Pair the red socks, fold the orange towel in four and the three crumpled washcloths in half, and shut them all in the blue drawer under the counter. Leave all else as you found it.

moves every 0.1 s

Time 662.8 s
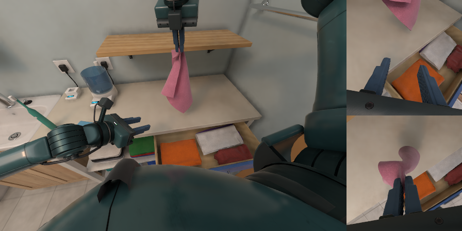C549 R506543360512596525598494480005e567503319 L472593316557553563574500433044e375566244 E480549

hold
hold
hold
hold
R499499500
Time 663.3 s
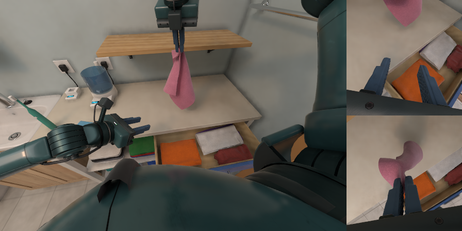C549 R506543360512596525598494480005e567503319 L472593316557553563574500433044e376566244 E480549

hold
hold
hold
hold
hold
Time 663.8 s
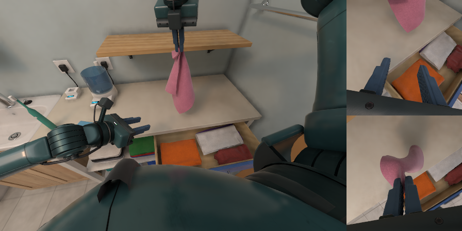C549 R506543360512596525598494480005e567503319 L472593316557553563574500433044e376566244 E480549

hold
hold
hold
hold
hold
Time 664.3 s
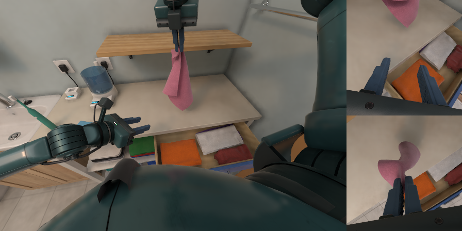C549 R506543360512596525598494480005e567503319 L472593316557553563574500433044e376566244 E480549

hold
hold
hold
hold
hold
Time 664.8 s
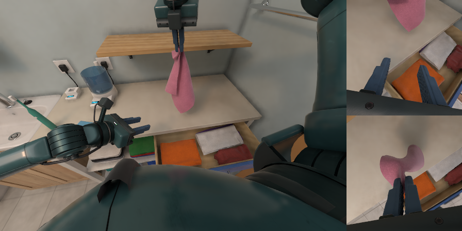C549 R506543360512596525598494480005e567503319 L472593316557553563574500433044e376566244 E480549

hold
hold
hold
hold
hold
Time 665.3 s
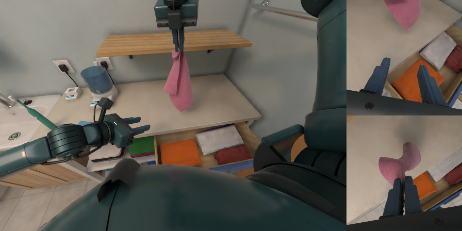C549 R506543360512596525598494480005e567503319 L472593316557553563574500433044e376566244 E480549

hold
hold
hold
hold
hold
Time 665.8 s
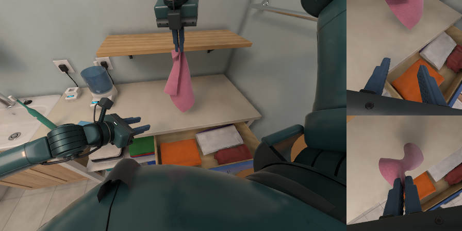C549 R506543360512596525598494480005e567503319 L472593316557553563574500433044e376566244 E480549

hold
hold
hold
hold
hold
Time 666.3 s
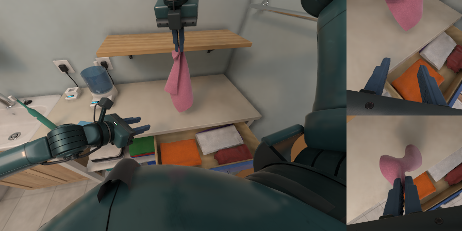C549 R506543360512596525598494480005e567503319 L472593316557553563574500433044e376566244 E480549

hold
hold
hold
hold
hold
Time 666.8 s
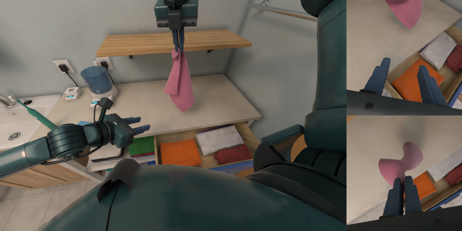C549 R506543360512596525598494480005e567503319 L472593316557553563574500433044e376566244 E480549

hold
hold
hold
hold
hold
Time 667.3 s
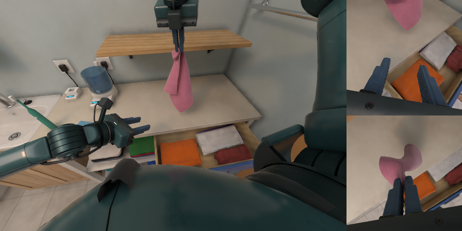C549 R506543360512596525598494480005e567503319 L472593316557553563574500433044e376566244 E480549

hold
hold
hold
hold
hold
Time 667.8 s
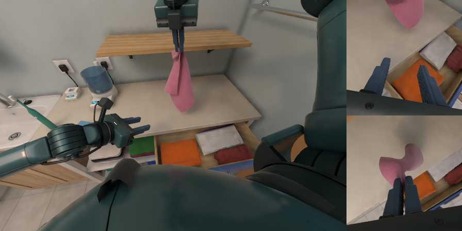C549 R506543360512596525598494480005e567503319 L472593316557553563574500433044e376566244 E480549

hold
hold
hold
hold
hold
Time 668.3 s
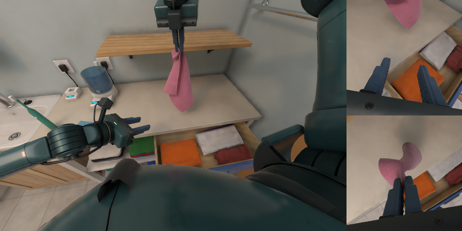C549 R506543360512596525598494480005e567503319 L472593316557553563574500433044e376566244 E480549

hold
hold
hold
hold
hold
